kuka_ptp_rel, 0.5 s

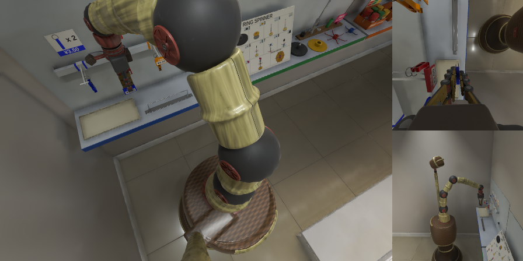R joints -6 6 22 90 3 59 103, 592 74 251, 4 5 -100, -99 15 -4, 8. Torso joints 155. Base. Camera 27 154 826, 36 -28 -89, -61 -79 0

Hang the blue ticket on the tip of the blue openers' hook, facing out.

PTP_REL {A1 -8.66, A2 10.08, A3 -6.28, A4 -14.47, A5 -0.36, A6 11.78, A7 11.04}
GRIP(6.0)
